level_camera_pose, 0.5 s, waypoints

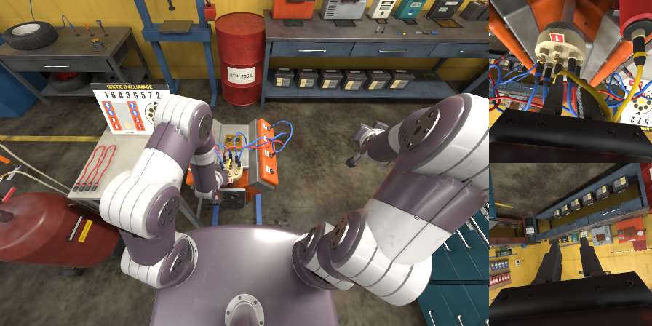R 428 473 432, 45 51 73, -85 0 53, 32. L -102 688 401, 8 71 70, -99 0 12, 24. Base. Head 0 57. Camera 1744, 0 84 54, 100 0 0
R607618358545551573415500553032 L475672350508571570401500512024 B500500500 E500500

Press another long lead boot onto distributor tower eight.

L473647338513564576401503514030
